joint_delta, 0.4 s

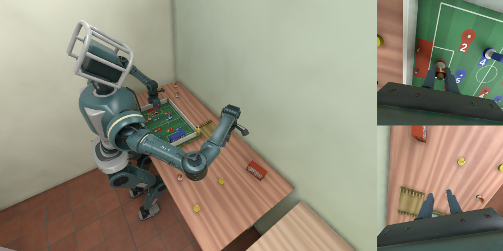R joints 97 68 -90 95 -87 96 -96, 461 -388 209, 1 0 -100, -84 -54 -1, 32. L joints 83 59 -104 130 75 -78 73, 329 210 60, 0 0 -100, 0 -100 0, 21. Torso joints 390. Base. Camera -17 -766 925, 39 58 -72, 84 -54 1

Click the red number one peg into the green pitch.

R499500499500500499500500 L502500501500502499499511 B500500500
